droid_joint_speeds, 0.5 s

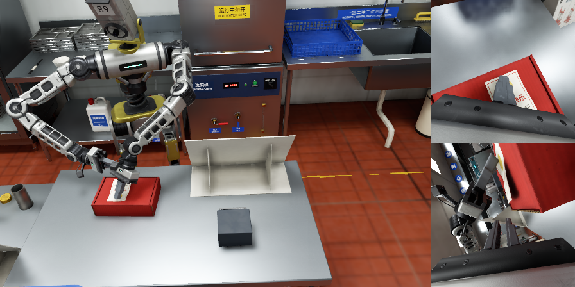R joints 33 70 -86 111 -126 -30 94, 382 -158 912, 61 78 -12, -19 -1 -98, 13. L joints 80 -8 -113 58 -100 32 21, 521 -178 881, 33 -49 -81, -83 -56 0, 0. Torso joints 464. Base. Camera 1569 -68 1867, -76 22 -61, 31 95 -5

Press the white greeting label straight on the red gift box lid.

[-0.02, 0.08, 0.03, 0.15, 0.06, 0.05, -0.07, 0.88, 0.00, 0.00, 0.00, 0.00, 0.00, 0.00, 0.00, 1.00, 0.000, 0.000, 0.000, 0.000]
